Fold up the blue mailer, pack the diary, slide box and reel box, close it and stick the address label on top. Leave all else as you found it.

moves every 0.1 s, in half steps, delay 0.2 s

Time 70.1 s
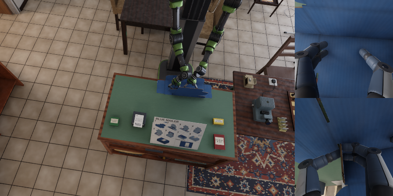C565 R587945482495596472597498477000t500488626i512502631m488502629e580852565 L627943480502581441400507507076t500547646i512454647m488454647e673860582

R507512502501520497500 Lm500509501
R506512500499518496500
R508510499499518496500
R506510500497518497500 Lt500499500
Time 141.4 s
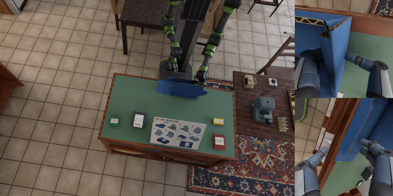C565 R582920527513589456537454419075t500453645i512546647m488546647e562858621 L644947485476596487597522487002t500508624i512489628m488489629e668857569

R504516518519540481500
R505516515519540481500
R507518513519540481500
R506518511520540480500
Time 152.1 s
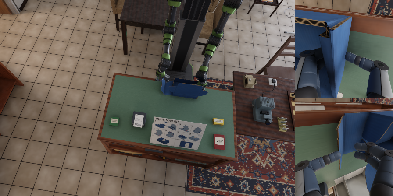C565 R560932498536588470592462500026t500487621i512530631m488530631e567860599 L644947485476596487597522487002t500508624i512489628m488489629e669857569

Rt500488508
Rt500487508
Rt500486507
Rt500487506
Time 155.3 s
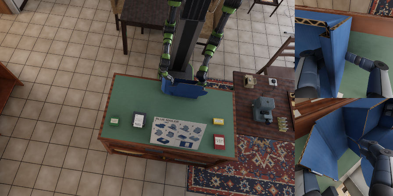C565 R571932496547576456577440480080t500448645i512546646m488546647e567860601 L644947485476596487597522487002t500509624i512489628m488489629e668857569

R524462485504534501500t500508500
R527462486503534501500t500508500
R529464485501534504500
R531466485499534504500
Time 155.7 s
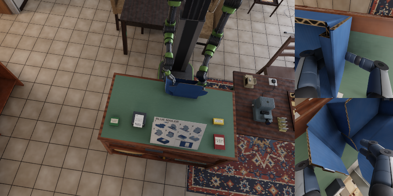C565 R574926494537578449572442463077t500452645i512546646m488546647e567860601 L644947485476596487597522487002t500509624i512489628m488489629e668857569

R533466484499534504500t500504501
R534468483498534505500
R535470485497534503500
R536474487494534502500t500502500
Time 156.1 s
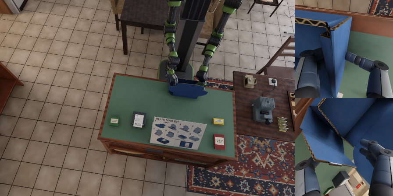C565 R579920491522579442564444447073t500455646i512546646m488546647e567860599 L644947485476596487597522487002t500509624i512489628m488489629e669857569

R535476490495532498500t500501500
R533482490494530496500t500500499
R529484492495528491500
R527490492495524491500t500499500
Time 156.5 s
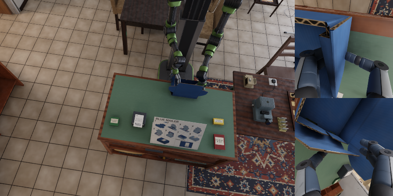C565 R585915489510577437553442438073t500456646i512546646m488546647e568860597 L644947485476596487597522487002t500509624i512489628m488489629e668857569

R525492493496522489500t500499500
R521498493496520489500t500499500
R520500495498520488500t500499500
R518506496497518491500
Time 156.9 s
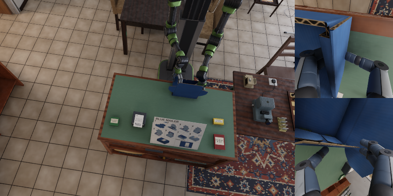C565 R589914488505575434541438433075t500454645i512546646m488546647e568860596 L644947485476596487597522487002t500509624i512489628m488489629e668857569

R516510497497518491500
R516514497495516491500
R516516497495516491500
R514520497494514489500
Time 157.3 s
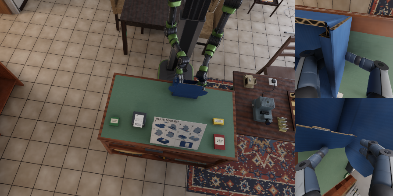C565 R592915488501573432529434430075t500453645i512546646m488546647e569860595 L644947485476596487597522487002t500509624i512489628m488489629e668857569

R512522498496514489500t500499500
R506518498497510491500t500498500
Rt500497500
Rt500496500
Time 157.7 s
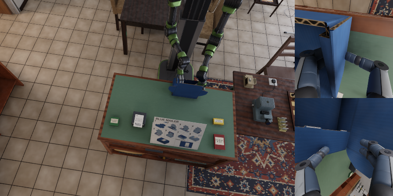C565 R594917487499571430520431430073t500455645i512546646m488546647e569860595 L644947485476596487597522487002t500509624i512489628m488489629e668857569

hold
Rt500495500
hold
R500508500499500498500
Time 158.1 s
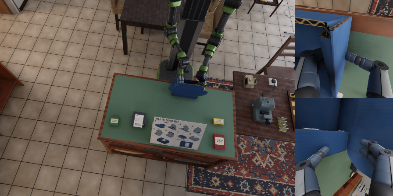C565 R594918487499571429519431430074t500455645i512546646m488546647e569860595 L644947485476596487597522487002t500509624i512489628m488489629e668857569

R497518499496504495500t500495500
R497526499494510489500
R495530498493514487500
R493526498493516487500t500495500
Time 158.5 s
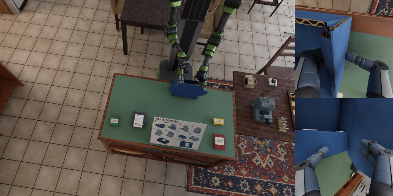C565 R594919487499570428515429431075t500454645i512546646m488546647e569860596 L644947485476596487597522487002t500509624i512489628m488489629e668857569

R491522499495516487500t500495500
R491516499495516487500t500495500
R491516499495516487500
R489518498495516487500
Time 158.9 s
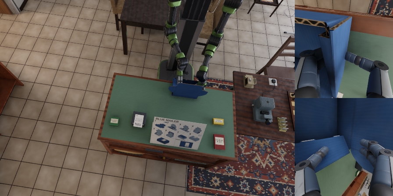C565 R593922487498568426503426432075t500454645i512546646m488546647e568860597 L644947485476596487597522487002t500509624i512489628m488489629e668857569

R489516500495516487500
R489516500497516486500
R492516501497518486500
R492514501498518488500
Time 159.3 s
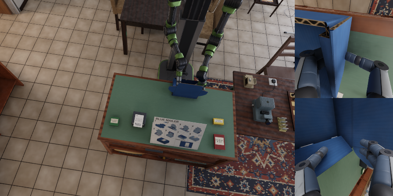C565 R592924486496566425491425435077t500452646i512546646m488546647e568860598 L644947485476596487597522487002t500509624i512489628m488489629e668857569

R492514501496516489500
R491512499496516489500t500498500
R491514499495516487500
R491514499496518489500t500499500
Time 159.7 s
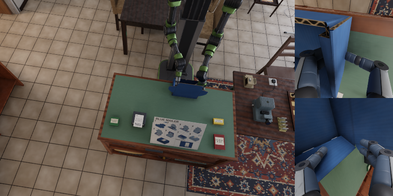C565 R591926487493565424478425438078t500451646i512546646m488546647e567860599 L644947485476596487597522487002t500509624i512489628m488489629e668857569

R494518500495518493500t500500501
R497522499495518498500
R502526499497518503500t500501500
R501528497496520506500
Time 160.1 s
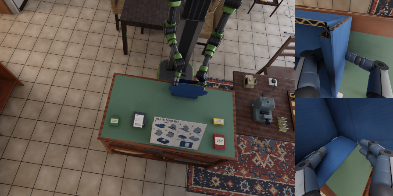C565 R590929487489564424469425442078t500451646i512546646m488546647e567860599 L644947485476596487597522487002t500509624i512489628m488489629e668857569

R501528497496518508500t500501499
R497524499496514508500
R490516501499506509500
R479508501501500510500
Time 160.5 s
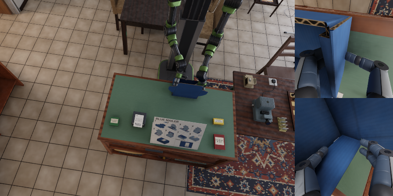C565 R590933486478562424465423447076t500453646i512546646m488546647e568860597 L644947485476596487597522487002t500509624i512489628m488489629e668857569

R473506501504494511500
R468504501506492511500
R467504503506492511500
R471502502504492511500
